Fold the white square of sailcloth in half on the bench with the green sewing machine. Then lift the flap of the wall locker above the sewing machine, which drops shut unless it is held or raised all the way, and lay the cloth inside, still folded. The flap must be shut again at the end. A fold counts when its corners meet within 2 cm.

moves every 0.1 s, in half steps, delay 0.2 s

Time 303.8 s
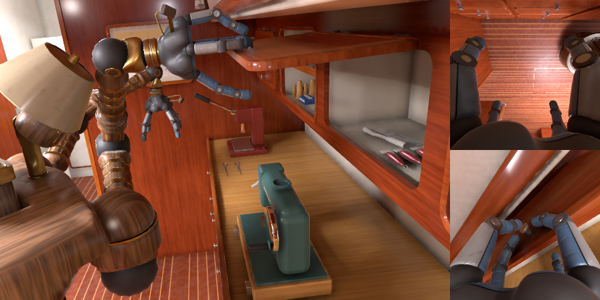C520 R511512450600497508503600501120t500478679i533500679m500618675r468500679e406585510 L416619658500600500576500435195t500610679i610500679m500390679r390500679e342582592

Rt500499500
R502498496
Ri493500501r507500500
Ri492500500r509500499
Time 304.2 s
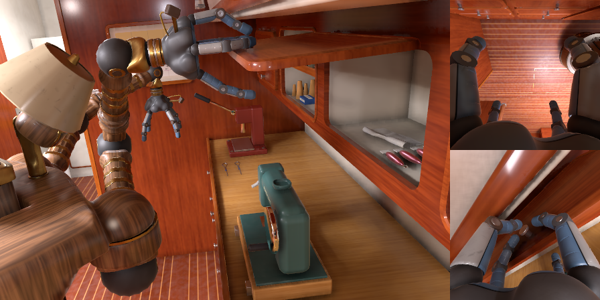C520 R511512450600496508504600501120t500479678i532500679m500618675r468500679e406585510 L415619658500600500576500435195t500610679i610500679m500390679r390500679e342582592

Rt500497501i485500493r515500493
Rt500496502i485500493r515500492
Ri485500492r515500492
Rt500496502i486500491r515500491
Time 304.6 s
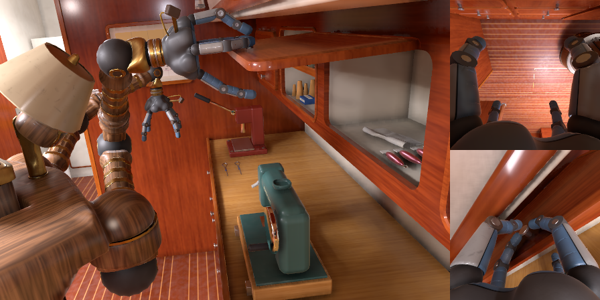C520 R511512450600496508504600501120t500478679i520500675m500618675r479500675e406585511 L416619658500600500576500435195t500610679i610500679m500390679r390500679e342582592

Ri486500491
Ri486500492
Rt500498500
Rt500499500
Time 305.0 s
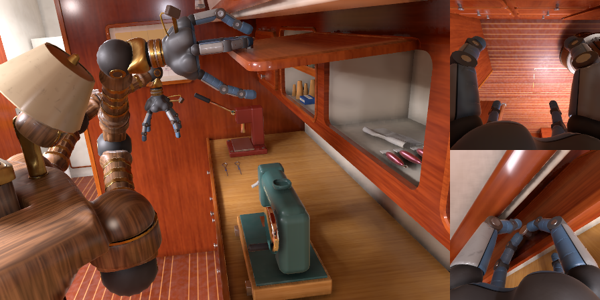C520 R511512450600496509504600501121t500477680i519500674m500618675r480500675e406585511 L416619658500600500576500435195t500610679i610500679m500390679r390500679e342582592

Rt500500499
hold
hold
R502516496500502503500
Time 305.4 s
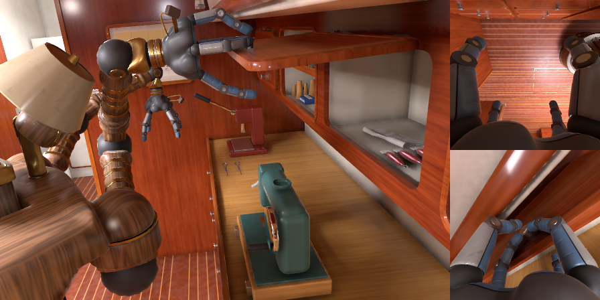C520 R511512450600496509504600501120t500479678i519500675m500618675r480500675e406585511 L416619658500600500576500435195t500610679i610500679m500390679r390500679e342582592

R503536495498502504500
R506558495t500500501
R512576496499500506500i486503492r514503492e502550516
R522588495500500513500i486502492e506548518
